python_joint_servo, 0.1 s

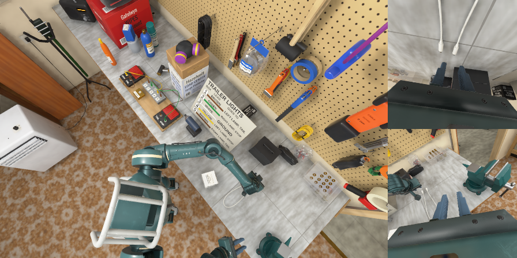R joints 130 55 -122 131 -128 52 80, 496 -162 269, 79 22 -57, 25 -97 -3, 22. L joints 98 10 -126 63 -102 63 -83, 658 158 68, 45 33 -83, -59 81 1, 30. Torso joints 507. Base. Camera 264 58 1274, 0 32 -95, 100 2 0
right.servo_j([2.267, 0.959, -2.136, 2.294, -2.233, 0.916, 1.404])
right.gripper.move(0.022)
left.servo_j([1.718, 0.175, -2.207, 1.096, -1.782, 1.107, -1.445])
left.gripper.move(0.030)
torso.move(0.507)
base.move(0.000, 0.000, 0.000)

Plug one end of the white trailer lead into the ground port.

right.servo_j([2.269, 0.959, -2.135, 2.292, -2.229, 0.915, 1.402])
left.servo_j([1.688, 0.175, -2.202, 1.093, -1.805, 1.095, -1.433])
